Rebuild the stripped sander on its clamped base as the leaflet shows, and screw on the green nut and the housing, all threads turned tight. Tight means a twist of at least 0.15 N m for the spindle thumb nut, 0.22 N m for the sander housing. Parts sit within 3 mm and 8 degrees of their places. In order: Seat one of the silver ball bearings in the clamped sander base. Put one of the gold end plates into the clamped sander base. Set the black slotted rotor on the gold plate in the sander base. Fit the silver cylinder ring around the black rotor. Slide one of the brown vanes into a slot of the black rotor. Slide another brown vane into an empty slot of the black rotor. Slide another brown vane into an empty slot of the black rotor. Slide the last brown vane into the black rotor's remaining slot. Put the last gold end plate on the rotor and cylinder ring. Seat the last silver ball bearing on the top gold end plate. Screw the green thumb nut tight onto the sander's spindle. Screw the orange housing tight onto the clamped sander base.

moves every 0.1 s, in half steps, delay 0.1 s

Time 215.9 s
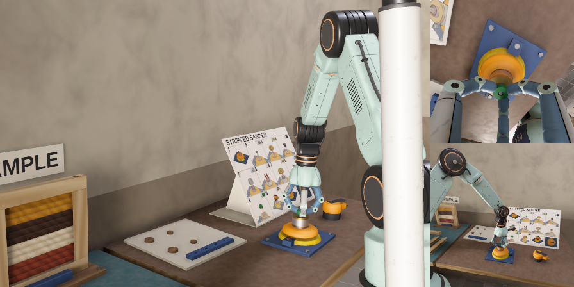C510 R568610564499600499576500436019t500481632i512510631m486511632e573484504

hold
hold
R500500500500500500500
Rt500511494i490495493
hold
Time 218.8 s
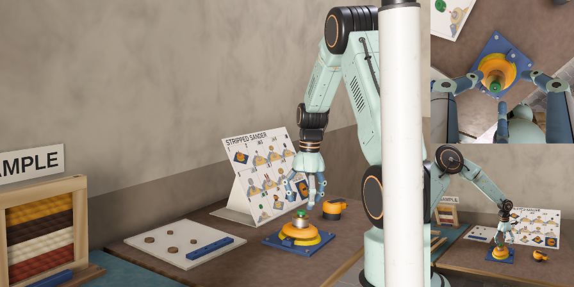C510 R572600570501600499591499460074t500455646i539522646m461523646e575482502

R529502544500406500500
R529502541500406500500
R529504541500406500500
R529504541500406500500
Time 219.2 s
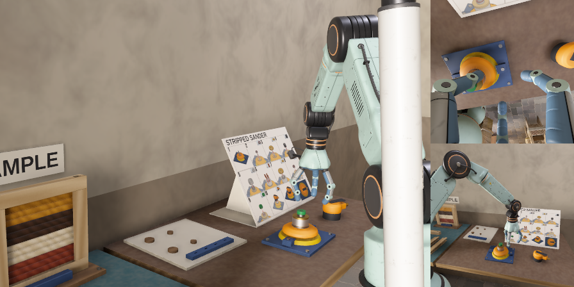C510 R578600579501600499596500528074t500455646i539522646m461523646e577486508

R529504544500404500500
R527502542500404500500
R529502541500404500500
R529504541500406500500
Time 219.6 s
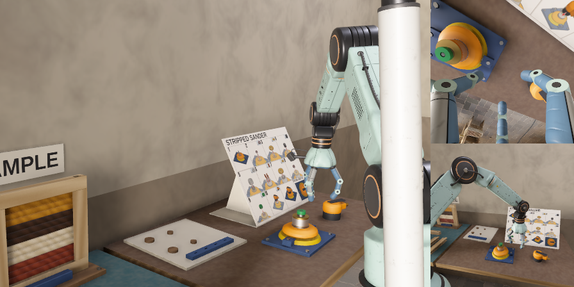C510 R585601589501600499554500584074t500455646i539522646m461523646e581491515

R530504543500404500500
R527504542500406500500
R527504542501406502500
R529506541501406502500
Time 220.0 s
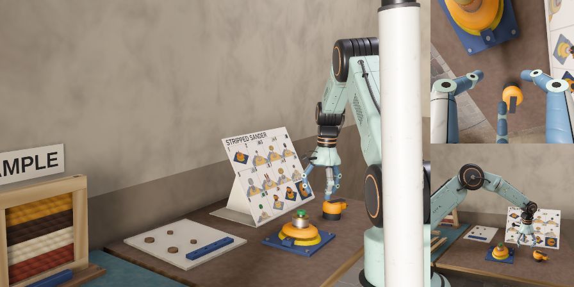C510 R591602598500600499485501599074t500455646i539522646m461523646e584497521

R528510539500408500500
R526512538502414499500
R528516539502426499500
R528520539500438500500
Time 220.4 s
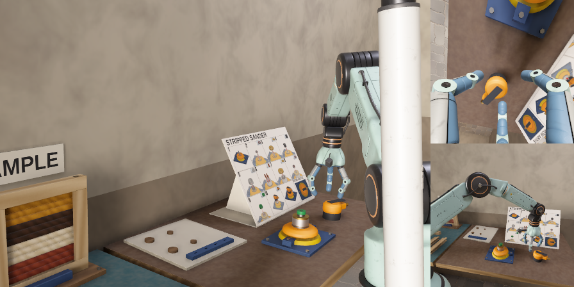C510 R597604607500600500427500569074t500455646i539522646m461523646e588505527

R524522535500458500500
R520522530501478502500
R513514518501492502500
hold
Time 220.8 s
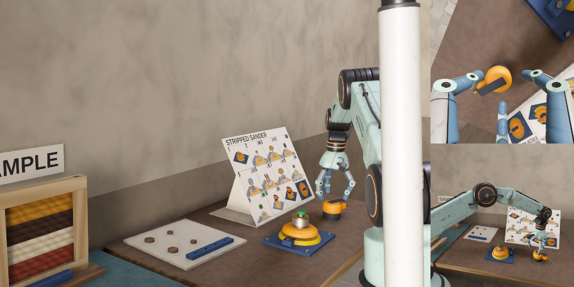C510 R602609614499600499412500547074t500455646i539522646m461523646e592515532

R500498500502500499500
hold
hold
hold
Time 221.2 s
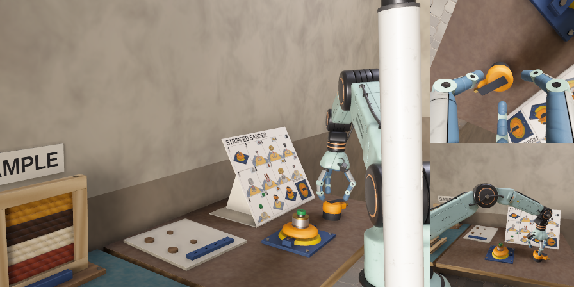C510 R602609614500600500411500546074t500455646i539522646m461523646e592516533

hold
R504508505
R509516511500498500500
R508526509
R503534503
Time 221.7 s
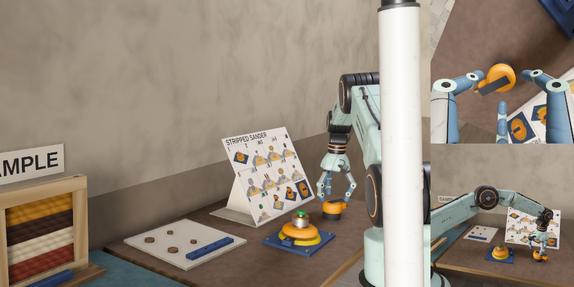C510 R604611615500600500411500546074t500455646i539522646m461523646e592518534

R500534500
R499530498
R500524500
R500514500
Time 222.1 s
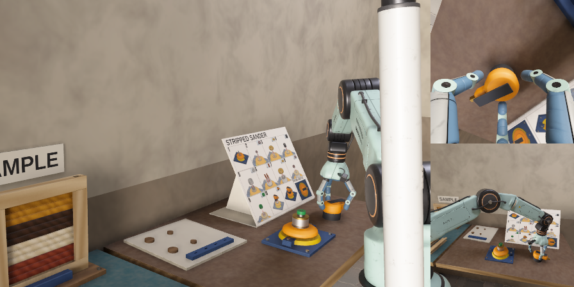C510 R604618615500600500411500546074t500455646i539522646m461523646e593521535

R500506500
hold
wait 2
Rt500505496i494497494m505497494
hold
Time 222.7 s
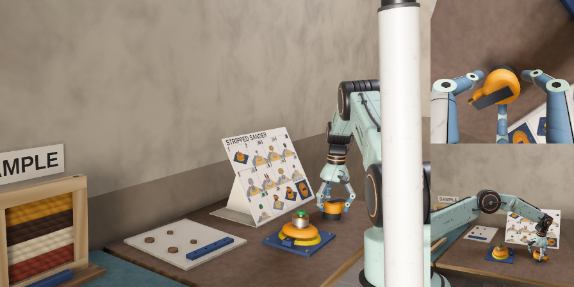C510 R604619615500600500411500546074t500455646i539522646m461523646e593522536

Rt500506494i495497494m505497494
Rt500505494i496498494m504497494
Rt500505494i496498494m504497494
Ri496498494m504497494
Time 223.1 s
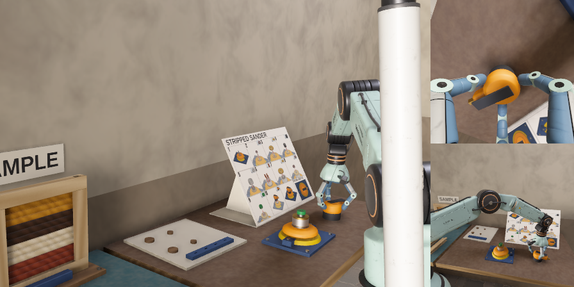C510 R604619615500600500411500546057t500463639i532518638m468518638e593522536

Rt500503500i497499500m503499500
R500500500t500505502i492495500m508496500
Rt500510500i487492498m514492497
Rt500512498i485491495m516491495
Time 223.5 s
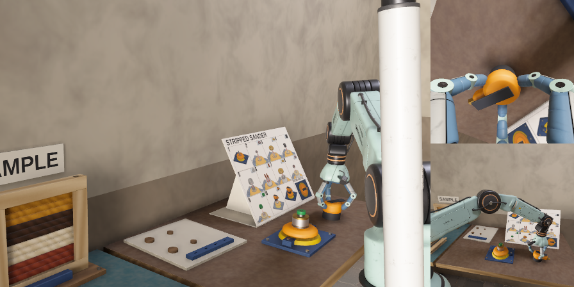C510 R604619615500600500411500546055t500464640i530517637m470518637e593522536

R500496500
R500478500t500512496
R499456498m514492494
R496426495500498500500
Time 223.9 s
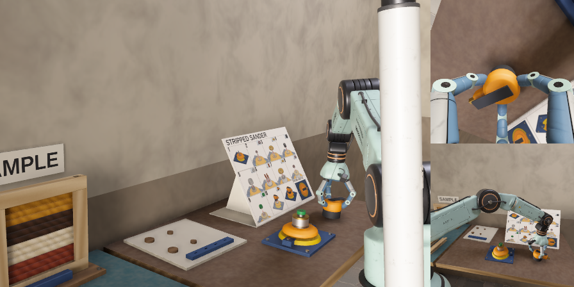C510 R604616615500600500411500546053t500464641i530517637m471517637e593522535

R490406485500496500500
R472406461500490500500
R453418435499486498500
R440448415499484498500
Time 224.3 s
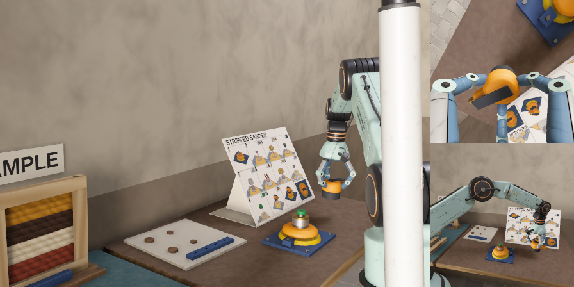C510 R599597609500600500409500541053t500464641i530517637m471517637e591509529

R431476401500482500500
R427492394498482501500
R429498396497482500500
R430500400497482500500
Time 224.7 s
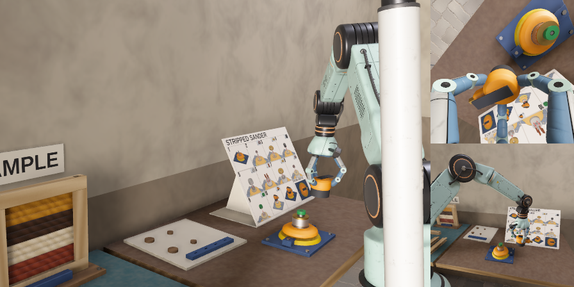C510 R584592588500600501404500529053t500464641i530517637m471517637e582490513

R434500409498484501500
R445500421498488501500t500513495m513492495
R455502433
R467508454500498500500
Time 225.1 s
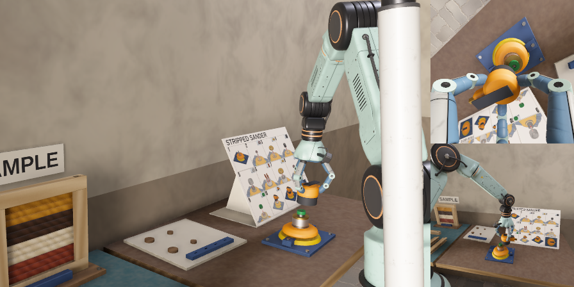C510 R571592569500600500402500518053t500464641i530517637m471517638e576480499

R480514473500498500500
R491510486
R497504497
hold
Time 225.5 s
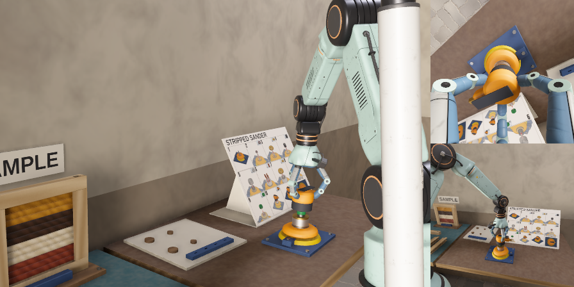C510 R567595564500600500402500517053t500464641i530517637m470517638e574478495

Ri487492495
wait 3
R500500500499500498500
R498506501500500497500
R498510501500500497500
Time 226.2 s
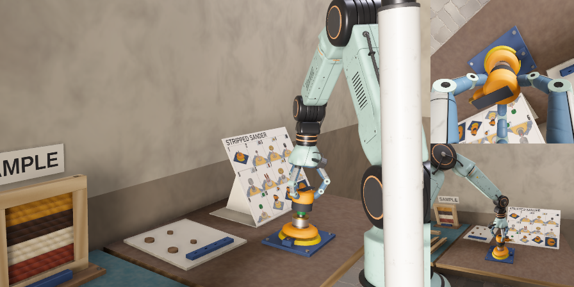C510 R567595564501600500402501517053t500464641i530517637m470517638e574478496

R500510500
R500510500t500513494i487492496
R500512500
R500510500
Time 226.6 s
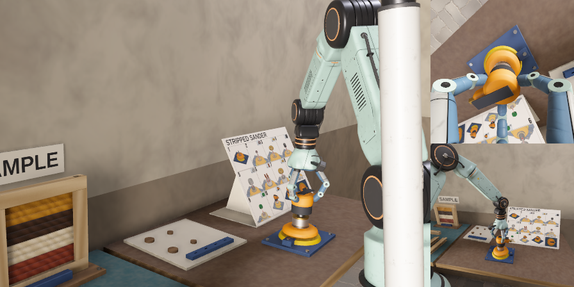C510 R567598564502600500402502517053t500465640i530517638m470517638e573479497

R500510500
R500510500
R500510500
R500510500
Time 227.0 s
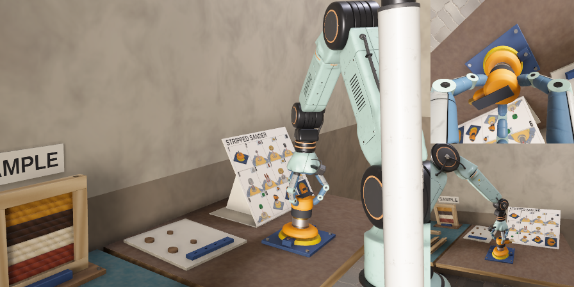C510 R567600564502600500402502517053t500465640i530517638m471517638e573480499

R500510500
R500510500
R500510500
R500510500
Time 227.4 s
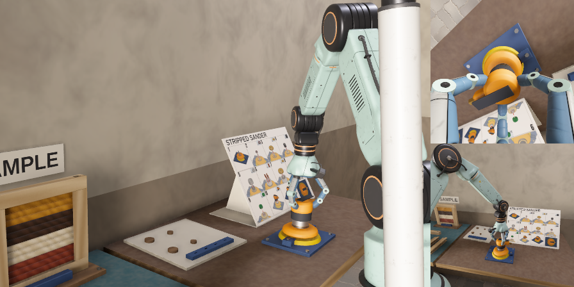C510 R567602564502600500402502517053t500465640i530517638m471517638e573481500

R499510498
R499510498
R502510499
R502512499
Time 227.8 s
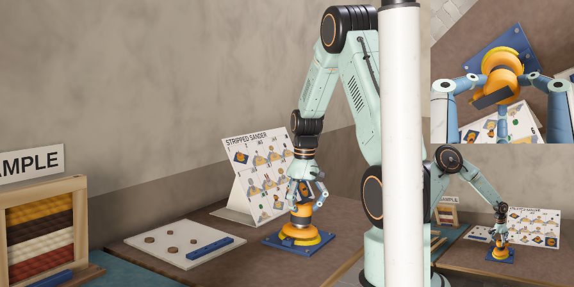C510 R567605564502600500402502517053t500465640i530517638m471517638e572482501

R500512500
R498508501
hold
hold
R501502502500516500500t500514494i485492494
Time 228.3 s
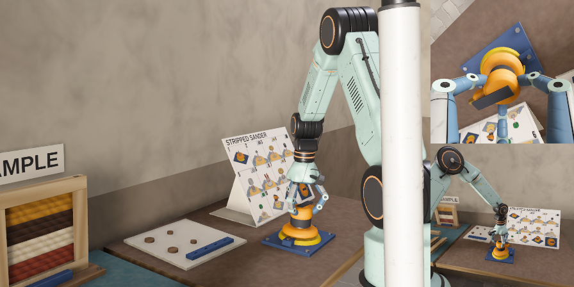C510 R567607564502600500402502517053t500465640i530517638m471517638e572482502

R501502502500538500500
R500502500502566499500
R500502500502590499500
R501502502500602500500
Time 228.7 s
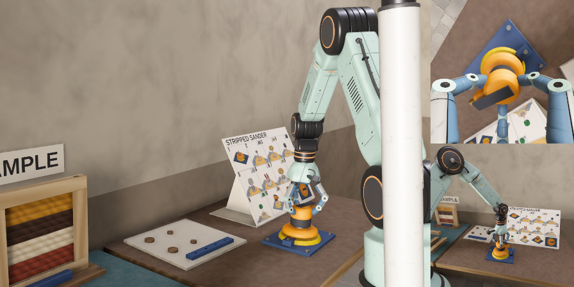C510 R567607564502600500410502544053t500465640i530517638m471518638e572483502

R501502502500604500500
R500502500500604500500
R500502500500604500500
R501502502500604500500
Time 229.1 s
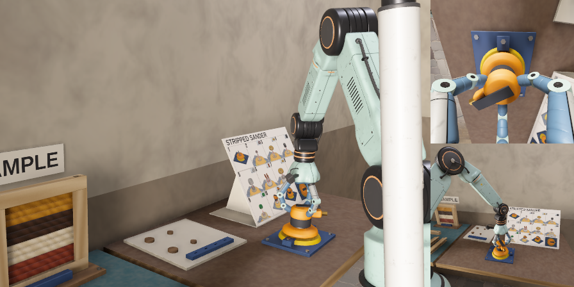C510 R567607564501600499466502594053t500465640i530517638m471518638e572483503

R500502500500604500500
R500502500500604500500
R500502500500604500500
R500502500500604500500
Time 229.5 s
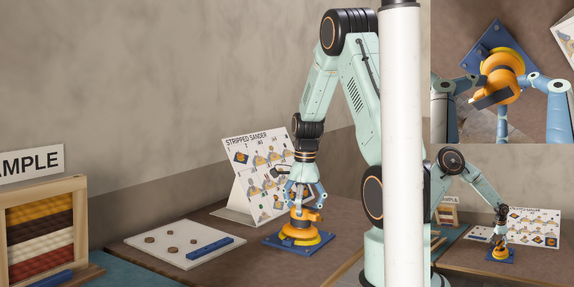C510 R567607564500600498543501590053t500465640i530517638m471518638e572483503

R500502500500604500500
R500502500500604500500
R500502500500604500500
R500500500500604500500
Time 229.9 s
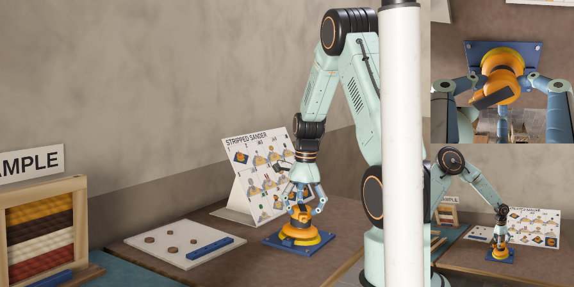C510 R567607564499600498594501534053t500465640i530517638m471518638e573483503

R500500500500604500500
R500502500500606500500
R500502500500604500500
R500502500500604500500
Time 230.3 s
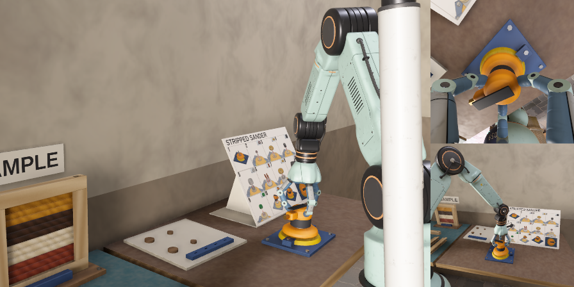C510 R567607564499600499590501457053t500465640i530517638m471518638e573483503

R498502501501598502500
R498500501501576502500
R500500500500550500500
R500502500500526500500
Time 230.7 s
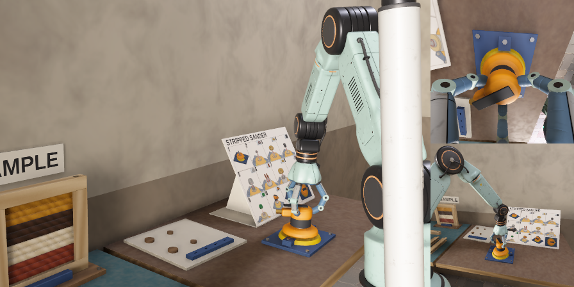C510 R567607563499600501541501409053t500465640i530518638m471518638e573482502

hold
hold
R498498501499500498500t500511496i489493496m510492497
R498492501497500497500t500504499i496498499m503497499
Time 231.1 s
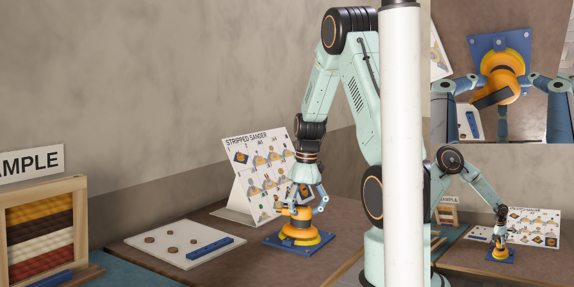C510 R567607563499600501531501405053t500465640i530518638m471518638e573482502

R498476501t500499501i501500501m499500501
R500456500500498500500t500497504i502501504m498501504
R500452500500488500500t500496505i504502506m496503506
R502464499500472500500t500493506i507504507m493504507
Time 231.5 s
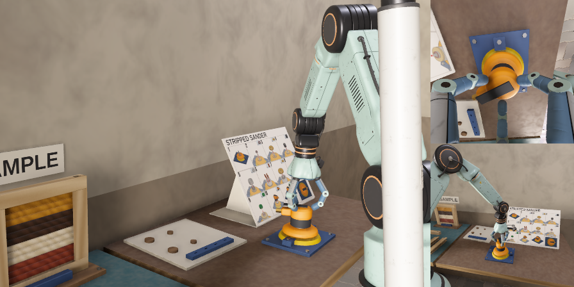C510 R567602564500600500531500405055t500464641i531518639m469518639e573481500

R501480502500440500500m494503505
R501494502500410500500t500496501
R500500500500396500500t500497500i501501501m498501501
R500500500500394500500
